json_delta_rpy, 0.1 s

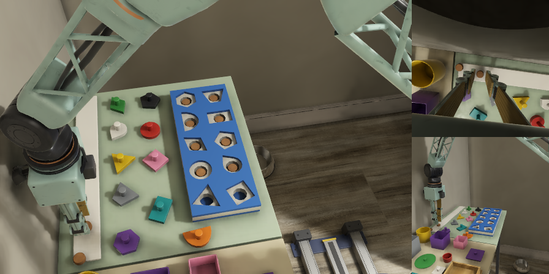R 834 -321 836, 5 0 -100, 0 -100 0, 34. Camera 639 133 1644, -11 -61 -79, -98 19 0

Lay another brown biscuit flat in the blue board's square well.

{"arm": {"position": {"x": 0.0, "y": 0.0, "z": -3.8}}}
